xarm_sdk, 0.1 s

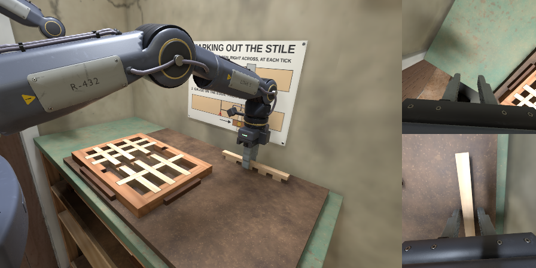R 682 -320 36, 0 0 -100, 100 0 0, 32. L 391 299 175, 0 0 -100, 51 -86 0, 32. Base. Camera 148 -560 341, 72 60 -36, 65 -76 5
right.set_servo_cartesian([681.7, -320.5, 36.1, 179.8, 0.0, 90.1])
right.set_gripper_position(244)
left.set_servo_cartesian([390.6, 298.9, 175.1, -179.9, -0.2, 30.6])
left.set_gripper_position(246)
base.move(0.0, 0.0, 0.0)

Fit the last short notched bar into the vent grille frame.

right.set_servo_cartesian([681.2, -321.0, 35.9, 180.2, -0.1, 90.2])
right.set_gripper_position(0)
left.set_servo_cartesian([390.8, 299.0, 175.0, -179.9, -0.2, 30.6])
base.move(0.2, -0.1, 0.0)
